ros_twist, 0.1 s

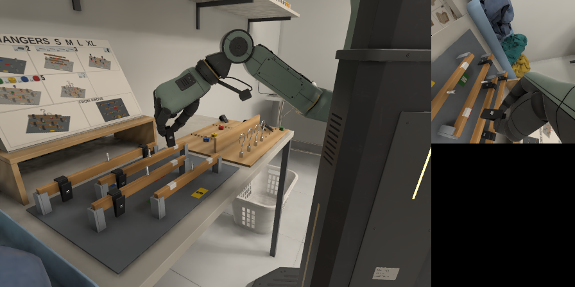R 48 475 160, 44 38 -81, -68 73 -2, 5, tips 20 39 148, 22 73 150, 8 54 76, -13 51 67. Base. Camera -544 335 346, 93 3 -36, 3 -100 2

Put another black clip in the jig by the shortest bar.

twist: {linear: {x: -0.224, y: -0.118, z: -0.001}, angular: {x: 0.56, y: -0.25, z: 0.63}}
gripper: {position: 0.000}
thumb: {thumb_x: 0.000, thumb_y: 0.000, thumb_z: 0.000}
index: {index_x: 0.000, index_y: 0.000, index_z: 0.000}
middle: {middle_x: 0.000, middle_y: 0.000, middle_z: 0.000}
ring: {ring_x: 0.000, ring_y: 0.000, ring_z: 0.000}
cmd_vel: {linear: {x: 0.000, y: 0.000}, angular: {z: 0.00}}
